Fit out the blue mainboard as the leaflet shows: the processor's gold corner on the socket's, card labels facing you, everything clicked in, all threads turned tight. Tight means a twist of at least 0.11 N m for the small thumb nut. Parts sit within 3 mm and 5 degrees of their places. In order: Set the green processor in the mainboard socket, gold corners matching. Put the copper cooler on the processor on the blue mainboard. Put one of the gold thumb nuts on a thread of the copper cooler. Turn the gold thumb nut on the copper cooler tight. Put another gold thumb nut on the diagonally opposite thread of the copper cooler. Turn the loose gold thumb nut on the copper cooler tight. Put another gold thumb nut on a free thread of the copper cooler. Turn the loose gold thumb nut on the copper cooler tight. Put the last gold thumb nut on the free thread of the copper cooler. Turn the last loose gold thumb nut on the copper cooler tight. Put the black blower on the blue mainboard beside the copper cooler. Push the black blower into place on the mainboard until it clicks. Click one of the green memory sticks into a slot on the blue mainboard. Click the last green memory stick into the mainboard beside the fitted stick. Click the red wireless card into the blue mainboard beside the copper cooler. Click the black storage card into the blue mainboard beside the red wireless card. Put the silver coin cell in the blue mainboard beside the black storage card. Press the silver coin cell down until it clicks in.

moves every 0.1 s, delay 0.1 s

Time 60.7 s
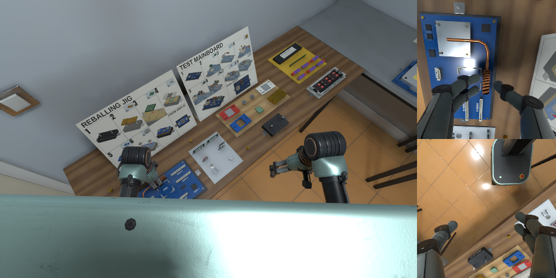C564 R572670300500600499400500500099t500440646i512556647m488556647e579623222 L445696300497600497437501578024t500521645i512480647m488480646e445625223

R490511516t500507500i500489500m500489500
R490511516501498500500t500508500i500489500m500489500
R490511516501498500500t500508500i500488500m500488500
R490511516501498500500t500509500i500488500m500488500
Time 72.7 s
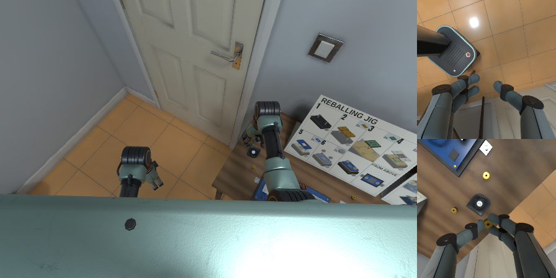C564 R549693339500600500403500475004t500489645i512510646m488510646e551623262 L445697299497600497437501578024t500521645i512480647m488480646e445625222

R511501453500473500500
R512502446500469500500
R513503445500467500500
R513503445500467500500
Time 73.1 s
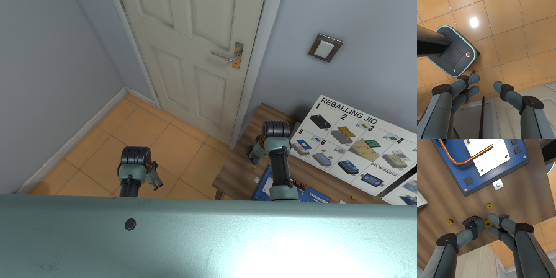C564 R554694320500600500421500439004t500489645i512510646m488510646e552626244 L445697299497600497437501578024t500521645i512480647m488480646e445625223

R512504448500468500500
R512507452500470500500
R509509462500475500500
R507511472500480500500
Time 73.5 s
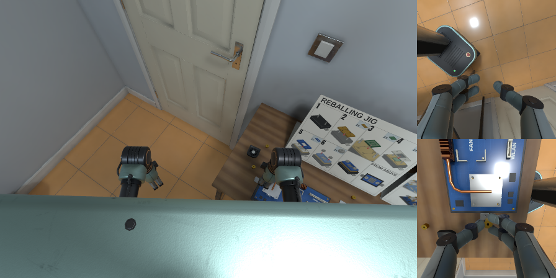C564 R559696298500600500457500410004t500489645i512510646m488510646e556625222 L445697300497600497437501578024t500521645i512480647m488480646e445625223

R504510482500487500500
R502507490500493500500
R501503496500497500500
hold
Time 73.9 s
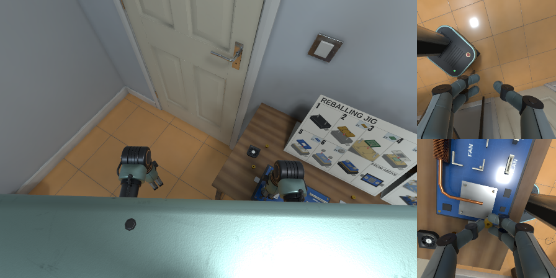C564 R561700292500600500473500404004t500489645i512510646m488510646e559624215 L445697300497600497437501578024t500521645i512480647m488480646e445625223

hold
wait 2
R499502500
R499505500
R499507500
